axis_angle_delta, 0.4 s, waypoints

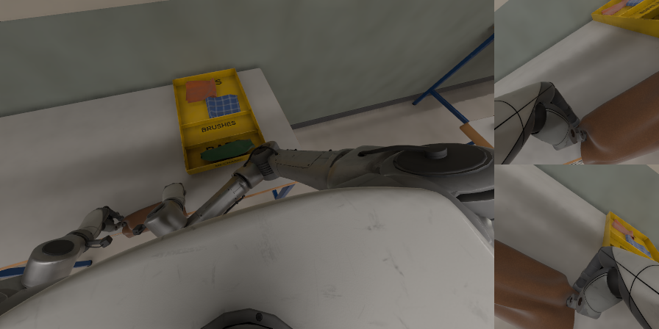R 337 190 820, 0 7 -100, 100 -3 0, 0, tips 17 39 134, 18 54 135, 7 49 68, -11 46 60. L 329 399 818, 1 -7 -100, -99 -11 0, 0, tips 17 -41 135, 18 -54 135, 7 -48 68, -11 -47 60. Base. Camera 112 -16 1461, 42 -14 -90, -31 -95 0

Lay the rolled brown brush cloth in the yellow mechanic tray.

right position: 1.1 0.0 0.1; rotation: -0.06 0.14 -0.99 0.7; thumb: 0.6 4.3 -2.3; index: 0.9 -4.0 -2.7; middle: 0.0 0.0 0.0; ring: 0.0 0.0 0.0
left position: 1.5 0.0 0.2; rotation: 0.21 0.03 -0.98 0.8; gripper: 0.1; thumb: 0.7 -4.6 -2.6; index: 1.0 4.2 -2.8; middle: 0.0 0.0 0.0; ring: 0.0 0.0 0.0
base: 0.0 0.0 0.0
